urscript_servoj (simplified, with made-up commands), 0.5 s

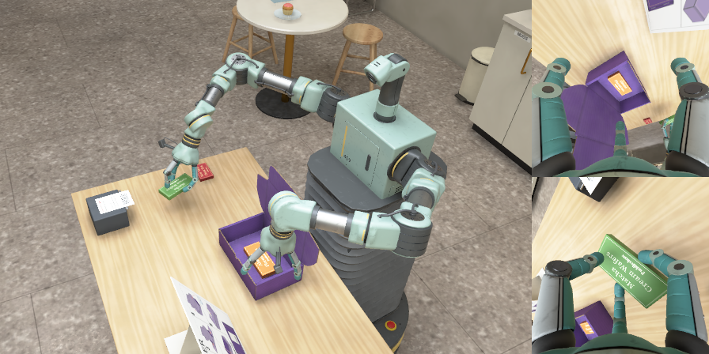R joints 104 60 -113 101 -116 59 13, 592 -342 916, 48 14 -86, -83 -25 -50, 57, tips 0 -35 146, 33 18 147, -33 17 147. L joints 115 38 -107 89 -91 96 17, 532 177 1033, 0 -21 -98, 100 -4 0, 142, tips 0 82 146, 71 -41 147, -71 -41 146. Torso joints 318. Base. Camera 1046 906 2127, -41 -62 -67, -85 52 4
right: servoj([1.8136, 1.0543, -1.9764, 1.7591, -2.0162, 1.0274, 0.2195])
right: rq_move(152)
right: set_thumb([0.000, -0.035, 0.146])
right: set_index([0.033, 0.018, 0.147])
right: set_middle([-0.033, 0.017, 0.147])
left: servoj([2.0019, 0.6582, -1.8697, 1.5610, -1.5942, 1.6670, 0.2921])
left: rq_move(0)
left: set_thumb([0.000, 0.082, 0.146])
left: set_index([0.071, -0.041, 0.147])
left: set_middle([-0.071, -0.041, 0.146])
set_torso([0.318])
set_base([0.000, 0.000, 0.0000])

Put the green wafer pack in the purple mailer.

right: servoj([1.8348, 0.9268, -1.9290, 1.9330, -1.9252, 1.0239, 0.0755])
right: rq_move(178)
right: set_index([0.014, 0.015, 0.142])
right: set_middle([-0.014, 0.015, 0.143])
left: servoj([2.0027, 0.6583, -1.8695, 1.5607, -1.5939, 1.6678, 0.2914])
left: set_middle([-0.070, -0.041, 0.147])
set_base([0.000, 0.000, -0.0001])
